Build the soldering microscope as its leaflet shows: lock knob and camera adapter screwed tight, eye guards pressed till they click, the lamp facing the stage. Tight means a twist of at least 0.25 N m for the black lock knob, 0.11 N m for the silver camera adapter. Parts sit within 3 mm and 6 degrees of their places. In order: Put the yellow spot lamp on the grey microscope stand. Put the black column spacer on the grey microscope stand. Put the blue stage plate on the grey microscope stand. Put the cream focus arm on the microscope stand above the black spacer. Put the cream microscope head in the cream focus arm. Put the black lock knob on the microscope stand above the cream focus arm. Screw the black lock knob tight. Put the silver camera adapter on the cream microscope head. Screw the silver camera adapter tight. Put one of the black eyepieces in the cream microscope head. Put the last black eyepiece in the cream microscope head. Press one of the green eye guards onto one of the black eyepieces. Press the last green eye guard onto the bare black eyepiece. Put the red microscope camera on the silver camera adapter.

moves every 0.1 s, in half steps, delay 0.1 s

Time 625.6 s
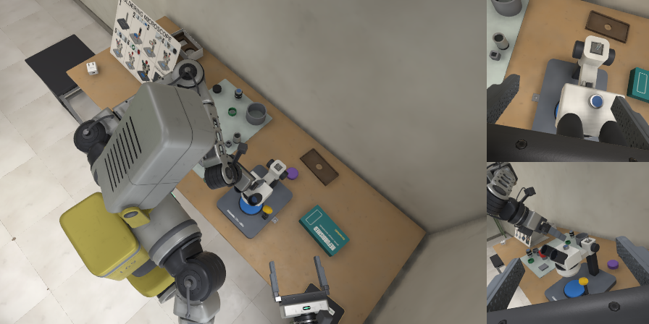C564 R549704278487507599599500513110e491712196 L521729358544577546572500430110e471668398

L473518605502498498466
L473524603
L473528601502500500500e415506555
L472532599504500497500e416508547
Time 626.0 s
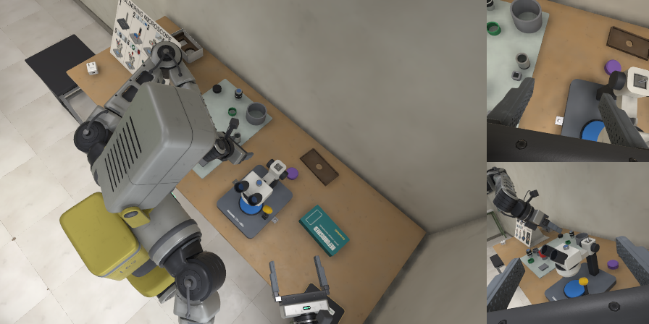C564 R549704278487507599599500513110e491712196 L515734381544577546572500431076e453669413

L474534599e413514541
L474536599502498500500e418514532
L474536599502498500500e419514526
L474536599502498498500e420518520
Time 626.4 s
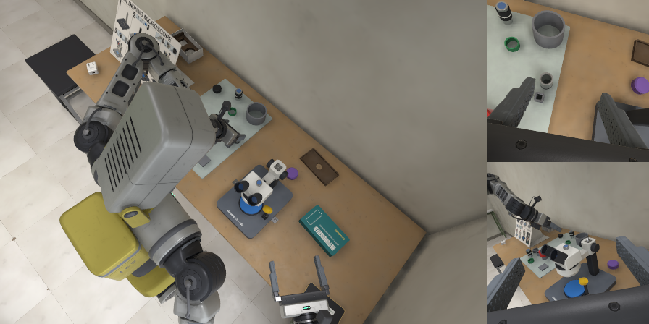C564 R549704278487507599599500513110e491711196 L509742403545575548573500431076e434672420

L472536599e425520513
L473534601502500498500e428516509
L475534601504500497500e438514505
L474536599e444526502
